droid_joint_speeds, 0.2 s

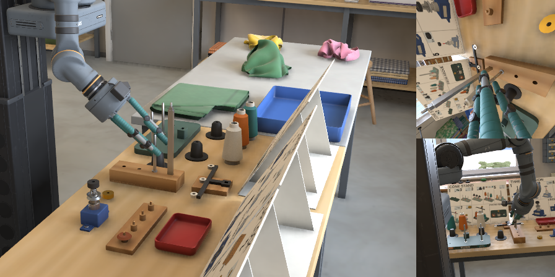R joints 34 31 69 101 81 53 -121, 552 -367 99, 72 14 -68, -48 -61 -63, 35. Torso joints 876. Base. Camera 1075 -1656 682, -27 89 -37, 95 30 3

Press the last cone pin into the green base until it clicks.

[0.00, -0.01, 0.01, -0.01, -0.01, 0.00, 0.01, 1.00, 0.000, 0.000, 0.000, 0.00]
